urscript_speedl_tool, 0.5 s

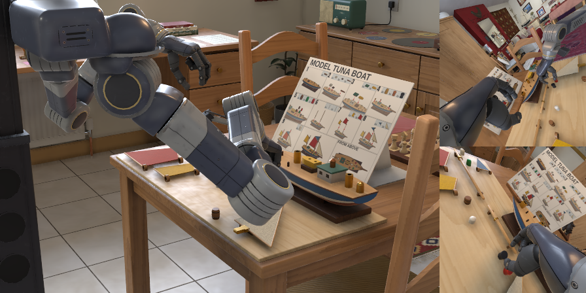R 86 583 1464, 0 100 0, 48 0 88, 17, tips 15 24 124, 15 69 125, 7 43 74, -10 40 66, -22 39 59. L -69 388 1659, 32 94 -11, -89 34 30, 30, tips 15 -24 124, 24 -70 125, 7 -70 126, -10 -40 66, -21 -39 59. Base. Camera 651, 0 32 95, 100 1 0

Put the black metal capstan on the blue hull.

speedl(in_tool([0.002, -0.001, 0.016, 0.01, 0.01, -0.01]), a=5) # right
rq_move(211) # right
set_thumb([0.000, 0.000, 0.000]) # right
set_index([0.000, 0.000, 0.000]) # right
set_middle([0.000, 0.000, 0.000]) # right
set_ring([0.000, 0.000, 0.000]) # right
set_little([0.000, 0.000, 0.000]) # right
speedl(in_tool([0.000, 0.000, 0.000, 0.00, 0.00, 0.00]), a=5) # left
rq_move(174) # left
set_thumb([0.000, 0.000, 0.000]) # left
set_index([0.000, 0.000, 0.000]) # left
set_middle([0.000, 0.000, 0.000]) # left
set_ring([0.000, 0.000, 0.000]) # left
set_little([0.000, 0.000, 0.000]) # left
set_base([0.000, 0.000, 0.000])
